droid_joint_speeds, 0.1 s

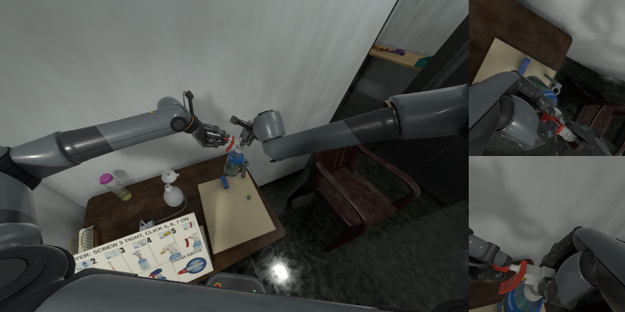R joints 102 51 -113 115 41 -44 132, 590 22 370, 5 39 -92, 99 -17 -2, 11, tips 14 34 122, 25 61 125, 6 64 126, -13 54 121. L joints 51 71 -53 117 90 -52 144, 582 89 393, 17 -94 -30, -18 -32 93, 6, tips 18 -39 122, 25 -62 124, 6 -60 123, -14 -43 56. Torso joints 822. Base. Head 6 49. Camera 128 8 804, 66 7 -75, 10 -100 0

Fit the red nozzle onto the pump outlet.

[0.00, 0.00, 0.00, 0.00, 0.00, 0.00, 0.00, 1.00, 0.000, 0.000, 0.000, 0.000, 0.000, 0.000, 0.000, 0.000, 0.000, 0.000, 0.000, 0.000, 0.03, -0.11, -0.05, -0.02, -0.12, 0.00, 0.10, 1.00, 0.000, 0.000, 0.000, 0.000, 0.000, 0.000, 0.000, 0.000, 0.000, 0.000, 0.000, 0.000, 0.000, 0.000, 0.000, 0.00, 0.00, 0.00]
